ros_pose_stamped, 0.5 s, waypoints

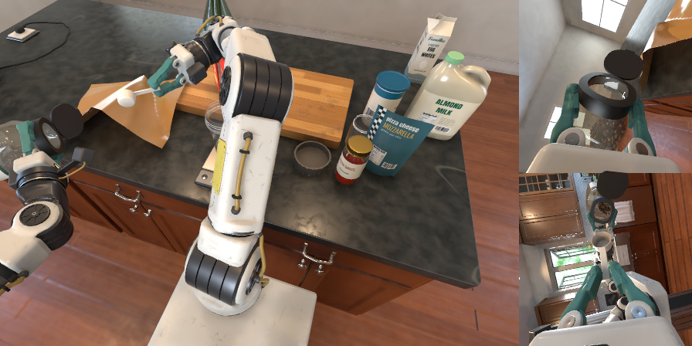R 314 -450 313, 44 88 -18, 5 -23 -97, 8. L 475 -268 273, 71 -71 0, -3 -3 -100, 70. Camera -35 -72 663, 18 -55 -82, -95 -32 0
right_pose: {position: {x: 0.3143, y: -0.4499, z: 0.3135}, orientation: {x: -0.760, y: 0.121, z: -0.193, w: 0.609}}
right_gripper: {position: 0.0084}
left_pose: {position: {x: 0.4748, y: -0.2675, z: 0.2733}, orientation: {x: -0.283, y: 0.649, z: -0.658, w: 0.257}}
left_gripper: {position: 0.0697}

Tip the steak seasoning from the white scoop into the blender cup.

right_pose: {position: {x: 0.3820, y: -0.3819, z: 0.2828}, orientation: {x: -0.647, y: 0.211, z: -0.058, w: 0.731}}
right_gripper: {position: 0.0000}
left_pose: {position: {x: 0.4749, y: -0.2680, z: 0.2731}, orientation: {x: -0.278, y: 0.650, z: -0.657, w: 0.261}}
left_gripper: {position: 0.0602}
